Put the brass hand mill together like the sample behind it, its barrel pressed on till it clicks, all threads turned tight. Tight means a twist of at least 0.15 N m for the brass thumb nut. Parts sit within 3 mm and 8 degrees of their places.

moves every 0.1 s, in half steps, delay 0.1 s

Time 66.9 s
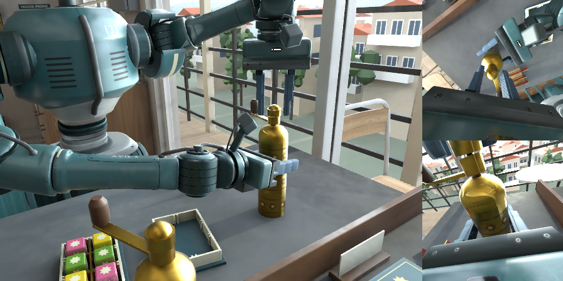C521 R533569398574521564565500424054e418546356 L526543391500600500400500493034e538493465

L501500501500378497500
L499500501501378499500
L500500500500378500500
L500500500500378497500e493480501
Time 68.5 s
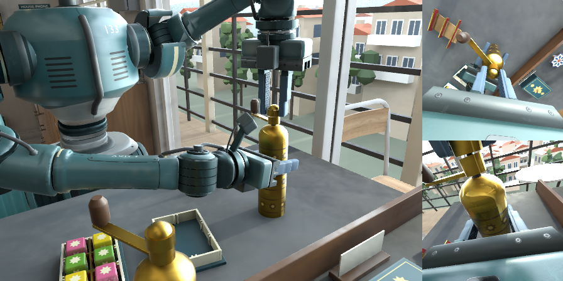C521 R533569398574521564565500424054e418546356 L526543391500600500584500445025e534482466

L500500500500550500500
L500500500501584501500
L501500501500608503500e507514502
L501500501500618503500
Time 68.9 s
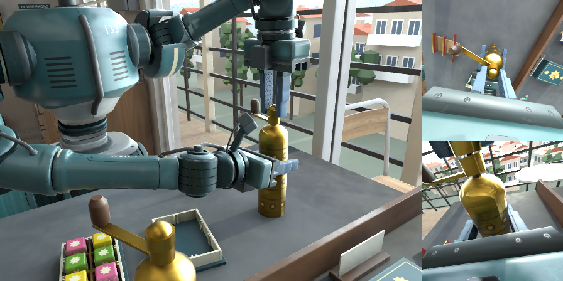C521 R533569398574521564565501424054e418546356 L526543391500600500544500410025e535485466

L499500501500620503500
L500500500501622501500
L500500500500622500500
L500500500499622501500e506512500
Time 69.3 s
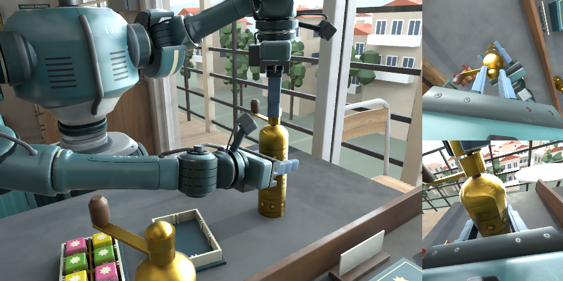C521 R533569398574521564565501424054e418546356 L526543391500600500460500408025e537489466

L500500500500622503500
L499500499500622503500
L499500499500622503500
L499500499500622503500
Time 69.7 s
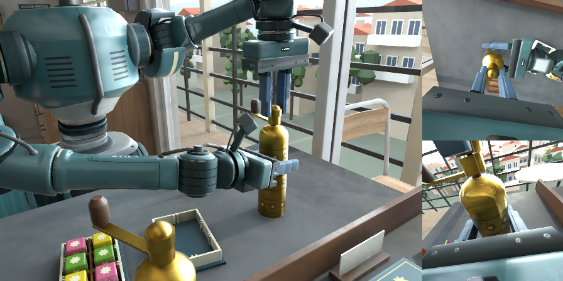C521 R533569398574521564565501424054e418546357 L526543392501600501404501471025e538492465

L499500499500622503500e504512502
L499500499498622504500
L497500500498622504500
L497500500500622503500e503510500
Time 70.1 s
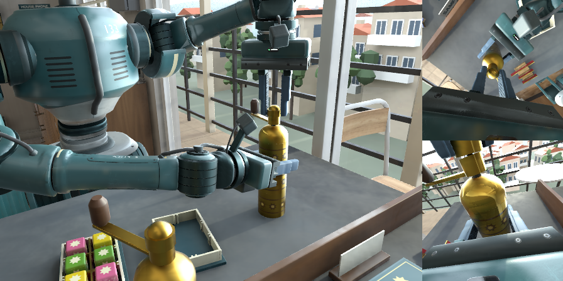C521 R533569398574520564565501424054e418546357 L526543391501600500416501555025e539495465

L497500500501622504500
L497500500501622504500
L497502500501622504500
L497502500501622501500e502508496
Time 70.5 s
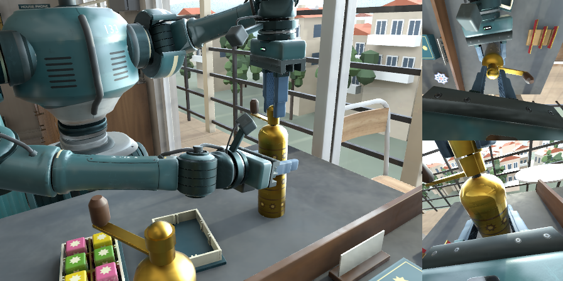C521 R533569398574520564565500424054e418546356 L526543391501600499488501599025e540497465

L497502500501622501500
L497502500501624501500
L499502501503624503500
L499502501503622503500e501508499
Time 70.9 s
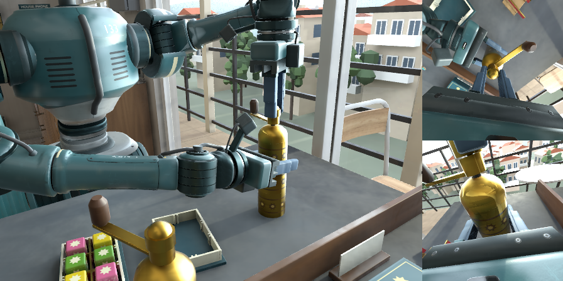C521 R533569398574521564565500424054e418546356 L526543391501600500568500573025e540499465

L499502501500618503500
L497502500500598503500
L497502500501572501500
L497502500501540501500
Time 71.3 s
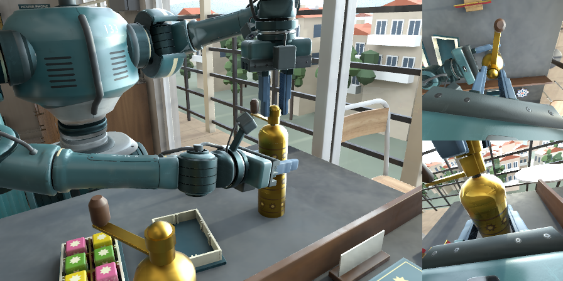C521 R533569398574521564565500424054e418546356 L526543391501600500599499512025e540501464

hold
hold
hold
L499502501501500501510
hold
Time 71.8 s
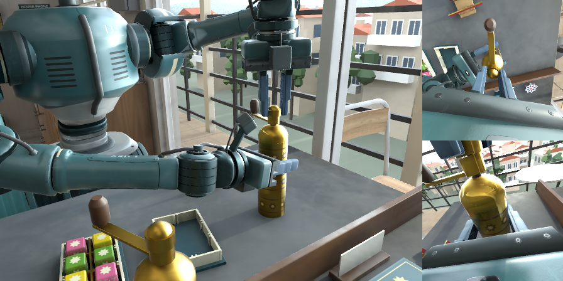C521 R533569398574521564565500424054e418546356 L526543391501600500600499505025e540501464

hold
hold
L500498500499486501500
L500498500500462500500
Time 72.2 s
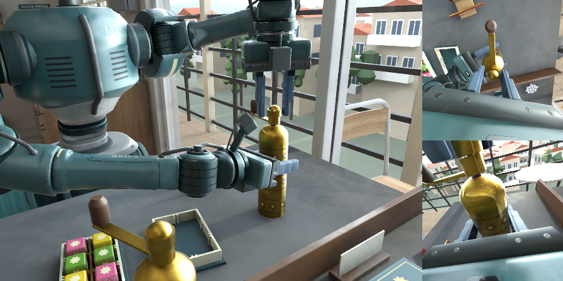C521 R533569398574521564565501424054e418546357 L526543391500600500600500506035e540501464

L500500500500432500500e499490501
L500500500500404500500
L500500500499386499500
L500500500500380497500
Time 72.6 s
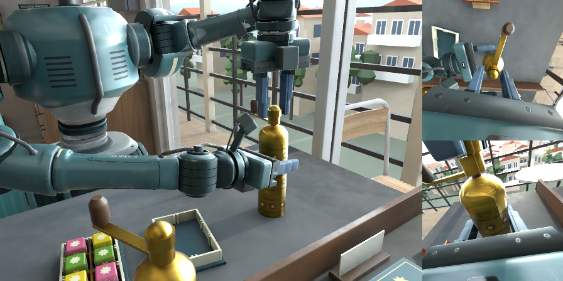C521 R533569398574521564565500424054e418546357 L526543391500600500583500556035e540500465

L500500500501378499500e496486501
L500500500500378500500
L501500501499378499500
L500498500500378497500
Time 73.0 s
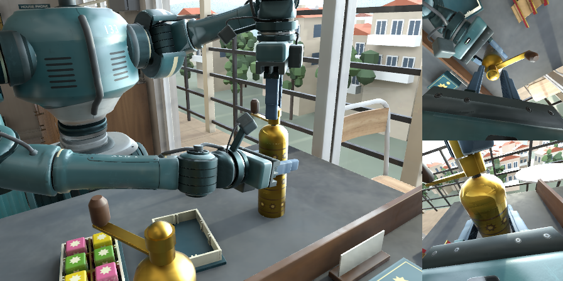C521 R533569398574521564565500424054e418546356 L526543391500600500510500599035e540497465

L500500500501378499500e497486503
L500500500500378500500
L501500501499378499500
L500500500499378499500
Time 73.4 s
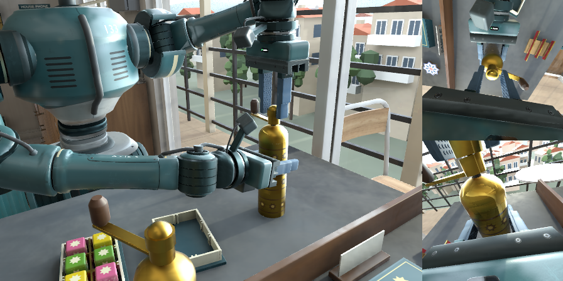C521 R533569398574521564565500424054e418546357 L526543391500600500431500572035e539495465

L500500500501378499500e494484500
L500500500501378499500
L500498500500378497500
L500500500499378499500e496484501
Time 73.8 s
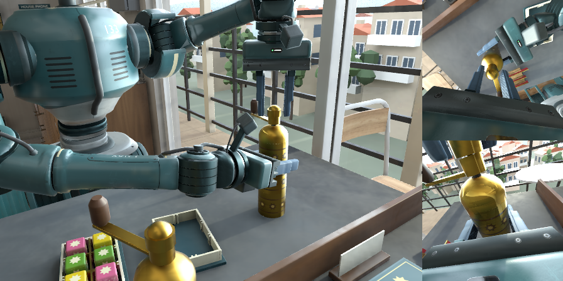C521 R533569398574521564565500424054e418546356 L526543391500600500400500493035e538492466

L500500500499378499500
L500500500500378500500
L500500500501380499500
L500500500501380499500e492480500
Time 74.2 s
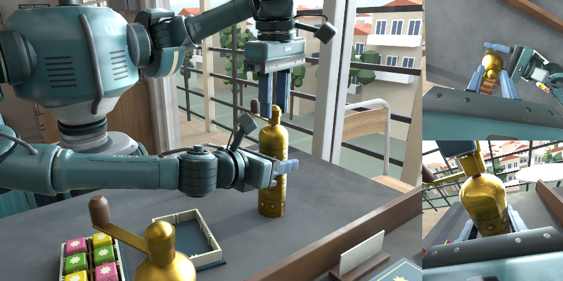C521 R533569398574521564565500424054e418546357 L526543391500600500441500419035e537489466

L499498499500378497500
L500498500499378499500
L500500500500378500500
L500500500500378500500
